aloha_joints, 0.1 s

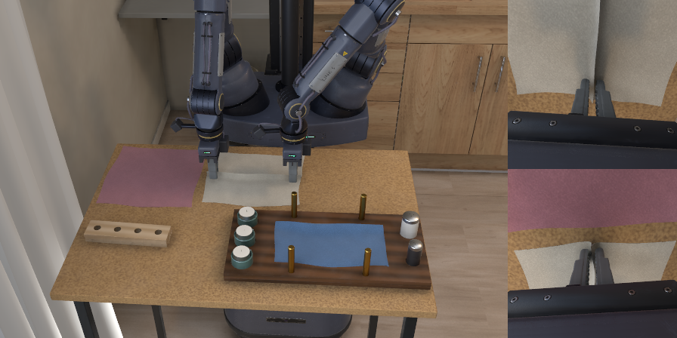R joints -39 37 -43 129 12 23 83, 344 -187 13, 0 1 -100, -100 1 0, 8. L joints -18 45 15 118 -47 40 -18, 348 25 13, 0 0 -100, -100 1 0, 8. Torso joints 571. Base. Camera 1628 68 1026, -79 -9 -61, -9 100 -3
[-0.318, 0.783, 0.263, 2.055, -0.829, 0.691, -0.314, 0.08, -0.681, 0.654, -0.744, 2.243, 0.204, 0.408, 1.441, 0.08, 0.571, 0.000, 0.000, 0.000]

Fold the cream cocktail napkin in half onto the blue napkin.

[-0.317, 0.786, 0.259, 2.056, -0.833, 0.686, -0.313, 0.05, -0.674, 0.660, -0.740, 2.243, 0.205, 0.411, 1.439, 0.05, 0.570, 0.000, 0.000, 0.000]
